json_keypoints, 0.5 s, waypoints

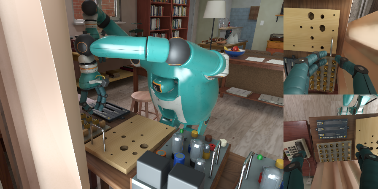R 363 -299 320, 0 0 -100, 0 100 0, 126, tips 0 -75 146, 12 74 147, -12 74 147. L 578 -12 195, -6 0 -100, 100 8 -6, 20, tips 0 19 146, 12 -17 146, -12 -17 146. Base. Camera 983 576 520, -70 -61 -36, -66 75 1
{"right": {"points": [362.9, -299.0, 439.9, 363.1, -372.1, 319.8, 363.1, -226.0, 319.9], "thumb": [0.0, -74.9, 145.6], "index": [11.5, 73.6, 146.7], "middle": [-11.5, 73.6, 146.7]}, "left": {"points": [585.6, -12.1, 314.8, 598.1, -10.5, 193.8, 558.5, -13.6, 196.2], "thumb": [0.0, 19.4, 145.7], "index": [11.5, -17.4, 146.2], "middle": [-11.5, -17.4, 146.1]}, "base": [0.0, 0.0, 0.000]}

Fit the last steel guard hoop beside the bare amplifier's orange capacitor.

{"right": {"points": [362.8, -299.0, 439.8, 363.1, -372.1, 319.7, 363.0, -226.0, 319.8]}, "left": {"points": [584.0, -11.3, 240.0, 597.0, -10.7, 119.1, 557.4, -13.4, 121.3], "thumb": [0.0, 20.2, 145.6], "index": [11.5, -17.6, 146.2], "middle": [-11.5, -17.3, 146.1]}, "base": [0.2, 0.1, 0.000]}
